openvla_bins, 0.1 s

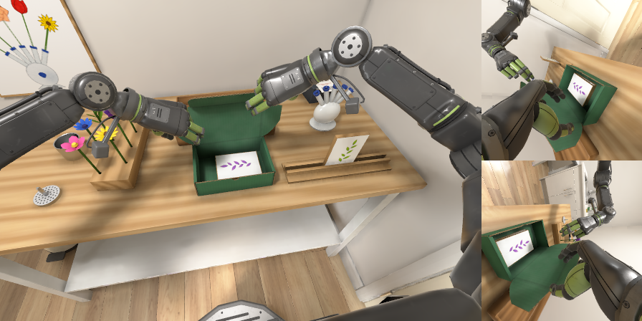R 64 -142 571, -29 7 95, -88 37 -30, 56, tips 15 11 124, 24 82 125, 6 82 125, -10 40 66, -22 39 59. L -149 -60 579, 8 21 98, -99 -9 10, 55, tips 16 -12 124, 24 -81 125, 6 -82 126, -10 -40 65, -21 -39 59. Base. Camera 1385, 0 -64 -77

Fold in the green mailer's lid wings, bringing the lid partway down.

138 123 138 128 121 119 149 128 128 128 128 128 128 128 128 128 128 128 128 128 128 128 119 115 130 132 137 136 152 128 128 128 128 128 128 128 128 128 128 127 128 128 128 128 128 128 128
